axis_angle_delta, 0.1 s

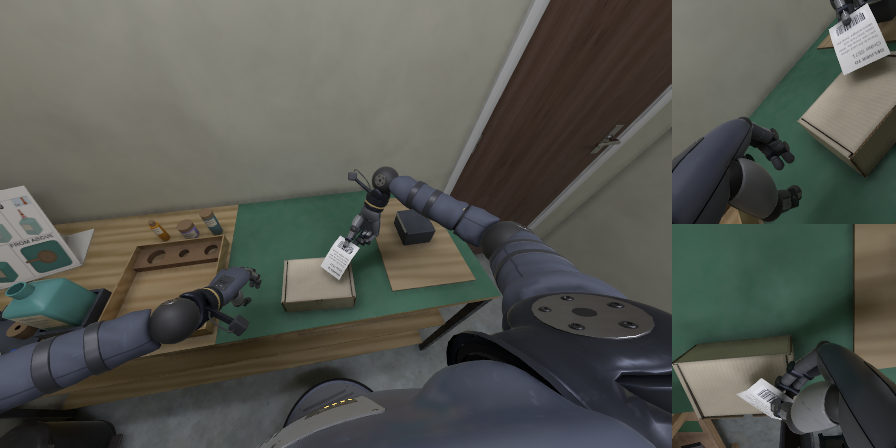R 479 -205 165, -42 81 -41, 19 -36 -91, 0, tips 15 39 124, 23 51 124, 6 50 124, -10 43 56, -22 42 51. L 441 92 150, 13 -10 -99, -80 57 -17, 25, tips 15 -26 124, 24 -67 125, 6 -67 125, -10 -40 66, -21 -39 60. Base. Camera 123 -28 726, 60 -24 -76, -37 -93 0

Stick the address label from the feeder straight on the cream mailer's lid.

right position: -0.7 1.8 0.0; rotation: 0.05 0.00 -1.00 9.5; gripper: 0.1; thumb: 0.1 0.9 -0.3; index: -0.1 -0.5 -0.2; middle: 0.0 -0.4 -0.2; ring: 0.0 0.0 0.0; little: 0.0 0.0 0.0
left position: 0.0 0.0 0.0; gripper: 2.6; thumb: 0.0 0.0 0.0; index: 0.0 -0.1 0.0; middle: 0.0 0.0 0.0; ring: 0.0 0.0 0.0; little: 0.0 0.0 0.0
base: 0.0 0.0 0.0
